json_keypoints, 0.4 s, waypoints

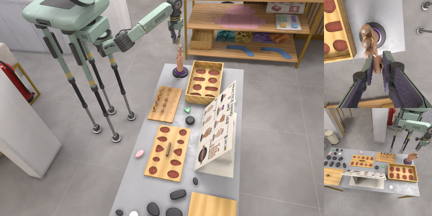R 695 162 260, 0 0 -100, -100 -4 0, 15. Base. Camera 1274 -1027 1125, -36 55 -75, 89 44 -10
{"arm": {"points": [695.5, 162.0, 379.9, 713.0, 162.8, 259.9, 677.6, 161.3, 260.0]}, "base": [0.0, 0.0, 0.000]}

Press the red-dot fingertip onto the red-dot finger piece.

{"arm": {"points": [700.5, 212.8, 345.7, 711.1, 213.8, 225.8, 691.1, 212.9, 225.6]}, "base": [0.0, -0.1, 0.000]}
